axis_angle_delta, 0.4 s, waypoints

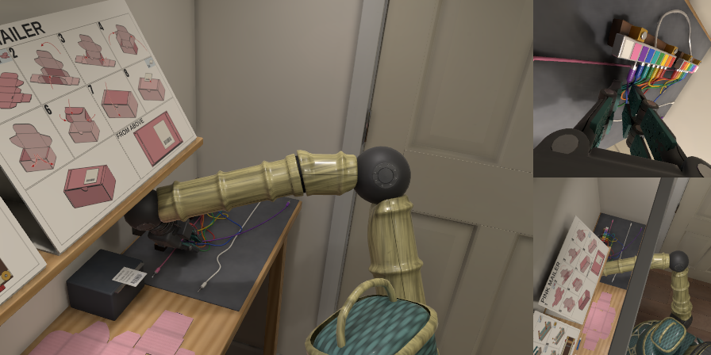R 681 -126 36, 19 -62 -76, 36 -68 64, 13. Base. Camera -118 454 763, 60 -64 -48, -70 -71 6

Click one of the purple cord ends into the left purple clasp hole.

position: 0.0 0.0 0.0; rotation: 0.49 0.34 0.81 0.2; gripper: 0.0
base: 0.0 0.0 0.0
